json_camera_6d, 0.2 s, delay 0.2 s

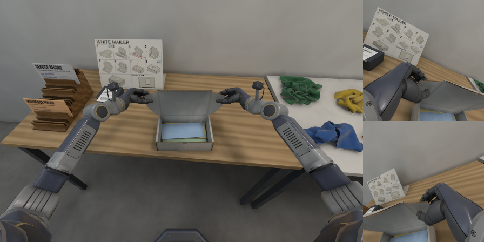R 173 -104 706, -84 9 53, 31 -72 62, 21, tips 15 28 124, 21 64 125, 4 65 125, -13 62 122, -28 64 109. L -146 -102 708, 85 9 52, 31 72 -62, 17, tips 15 -31 124, 21 -64 125, 4 -62 125, -13 -62 122, -28 -63 109. Base. Head 0 49. Camera 1439, 0 -66 -75
{"right": {"position": [0.173, -0.104, 0.706], "rotation": [-0.433, -0.693, -0.576, 0.315, -0.715, 0.624], "gripper": 0.021, "thumb": [0.015, 0.028, 0.124], "index": [0.021, 0.064, 0.125], "middle": [0.004, 0.065, 0.125], "ring": [-0.013, 0.062, 0.122], "little": [-0.028, 0.064, 0.109]}, "left": {"position": [-0.146, -0.102, 0.708], "rotation": [0.430, -0.691, -0.581, 0.312, 0.718, -0.622], "gripper": 0.017, "thumb": [0.015, -0.031, 0.124], "index": [0.021, -0.064, 0.125], "middle": [0.004, -0.062, 0.125], "ring": [-0.013, -0.062, 0.122], "little": [-0.028, -0.063, 0.109]}, "base": [0.000, 0.000, 0.000], "head": [0.002, 0.851]}

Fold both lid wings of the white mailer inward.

{"right": {"position": [0.173, -0.103, 0.706], "rotation": [-0.434, -0.693, -0.576, 0.314, -0.715, 0.625], "gripper": 0.008, "thumb": [0.015, 0.033, 0.124], "index": [0.021, 0.055, 0.126], "middle": [0.004, 0.056, 0.125], "ring": [-0.012, 0.065, 0.122], "little": [-0.028, 0.055, 0.110]}, "left": {"position": [-0.146, -0.102, 0.707], "rotation": [0.430, -0.690, -0.582, 0.313, 0.719, -0.621], "gripper": 0.004, "thumb": [0.015, -0.037, 0.124], "index": [0.021, -0.057, 0.125], "middle": [0.004, -0.054, 0.125], "ring": [-0.013, -0.060, 0.122], "little": [-0.027, -0.055, 0.109]}, "base": [0.000, 0.000, 0.000], "head": [0.002, 0.851]}
